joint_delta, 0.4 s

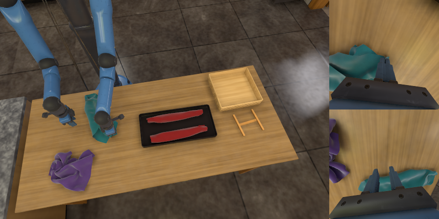R joints -14 19 88 0 -106 -88, 533 -100 99, 0 0 -100, -97 -22 0, 30. L joints -11 33 51 0 -85 -67, 610 117 24, -1 0 -100, 98 21 -1, 2. Torso joints 757. Base. Camera 1044 388 1121, -44 5 -90, 16 99 -2

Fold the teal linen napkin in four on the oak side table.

R478529452500518377500 L510479575501451467501 B500500500
